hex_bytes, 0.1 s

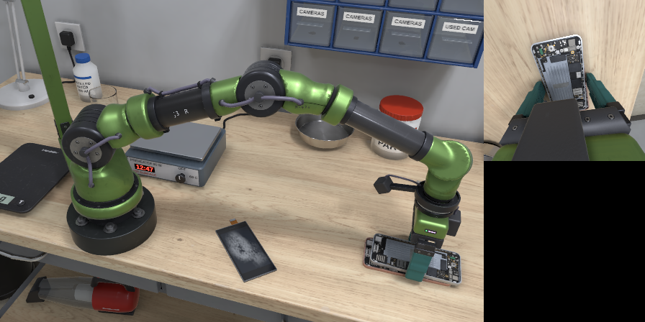R 326 636 558, 0 100 0, -34 0 -94, 84. Camera 656, 0 60 80, 100 -1 0

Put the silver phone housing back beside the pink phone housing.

8008008008008008000D2
